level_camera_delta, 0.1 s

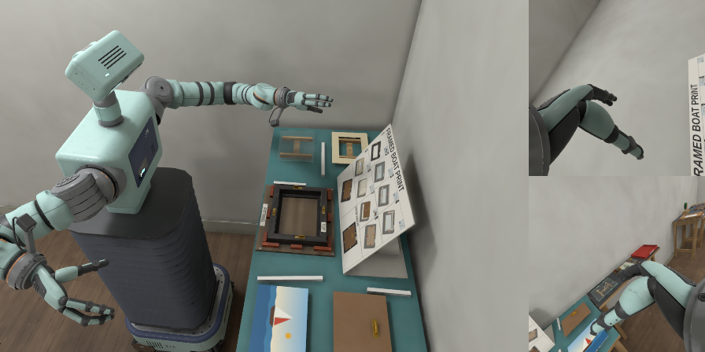R -305 584 327, 83 44 33, 34 7 -94, 81, tips 13 -10 103, 18 89 104, 3 90 105. L 148 637 929, 96 27 -11, -13 73 67, 81, tips 13 10 103, 18 -89 104, 3 -90 105. Base. Camera 1017, -3 70 71, 100 4 0

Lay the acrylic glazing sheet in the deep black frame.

R500500500 L498607550478481552500t500500500i500500500m500500500 B500500500
